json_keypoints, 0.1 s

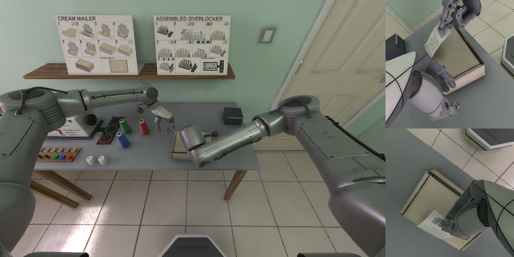R 585 -19 903, 91 -4 -41, -41 1 -91, 0, tips 18 44 134, 18 56 135, 7 48 68, -11 47 60. L 650 163 897, -10 21 -97, 1 98 21, 28, tips 15 -28 134, 25 -72 136, 7 -73 135, -11 -73 131. Base. Head 0 46. Camera 137 2 1449, 69 0 -72, 0 -100 0
{"right": {"points": [475.6, -14.4, 952.2, 588.9, -19.6, 911.9, 580.7, -19.3, 893.7], "thumb": [17.5, 44.2, 133.9], "index": [18.4, 56.0, 135.3], "middle": [6.8, 48.5, 67.7], "ring": [-10.6, 47.0, 60.2]}, "left": {"points": [661.8, 138.2, 1013.6, 650.3, 186.4, 901.7, 649.6, 139.3, 891.8], "thumb": [14.9, -28.3, 134.0], "index": [24.6, -72.4, 135.5], "middle": [6.6, -72.7, 135.3], "ring": [-11.4, -73.0, 131.1]}, "base": [0.0, 0.0, 0.000], "head": [0.002, 0.801]}

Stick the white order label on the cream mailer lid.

{"right": {"points": [477.8, -12.6, 943.5, 591.0, -18.8, 903.0, 582.7, -18.4, 884.8], "thumb": [18.2, 54.7, 130.0], "index": [19.5, 46.2, 131.9], "middle": [6.7, 48.4, 68.4], "ring": [-10.6, 47.1, 60.2]}, "left": {"points": [666.1, 91.9, 1009.4, 654.6, 140.4, 897.6, 654.0, 93.3, 887.6], "thumb": [14.6, -28.3, 133.8], "index": [25.0, -71.8, 135.4], "middle": [6.7, -72.6, 135.3], "ring": [-11.4, -73.7, 131.2]}, "base": [-0.1, 0.0, 0.000]}
